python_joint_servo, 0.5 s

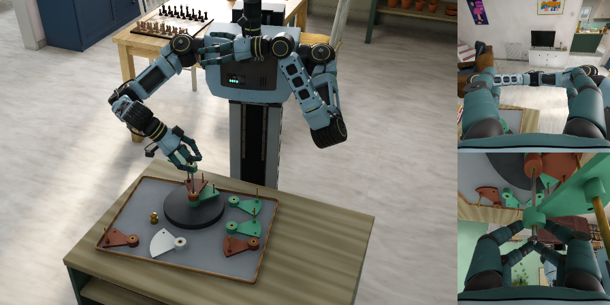R joints 54 40 -40 94 101 -91 -145, 480 -101 1003, -13 68 -72, -98 -18 1, 26, tips 19 -20 130, 19 21 131, -19 5 125, -19 -5 125. L joints 59 14 -30 134 -98 66 -80, 281 -95 1279, -3 -99 -13, -100 3 -2, 112, tips 19 66 131, 19 -66 131, -19 -66 131, -19 66 131. Torso joints 678. Base. Camera 1602 237 1889, -79 -16 -59, -20 98 -1
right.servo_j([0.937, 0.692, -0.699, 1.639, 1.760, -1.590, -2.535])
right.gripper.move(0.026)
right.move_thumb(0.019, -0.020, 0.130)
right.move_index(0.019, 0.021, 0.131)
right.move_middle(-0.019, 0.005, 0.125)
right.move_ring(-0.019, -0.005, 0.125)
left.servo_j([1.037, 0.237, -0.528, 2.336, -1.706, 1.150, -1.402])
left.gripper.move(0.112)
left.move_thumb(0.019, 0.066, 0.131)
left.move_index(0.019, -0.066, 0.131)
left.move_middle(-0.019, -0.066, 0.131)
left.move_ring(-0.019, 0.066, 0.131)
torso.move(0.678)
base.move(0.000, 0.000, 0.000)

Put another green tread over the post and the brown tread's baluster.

right.servo_j([0.852, 0.693, -0.721, 1.622, 1.713, -1.529, -2.614])
right.gripper.move(0.011)
right.move_thumb(0.019, 0.012, 0.114)
right.move_index(0.019, -0.026, 0.097)
right.move_middle(-0.019, -0.023, 0.105)
right.move_ring(-0.019, 0.023, 0.104)
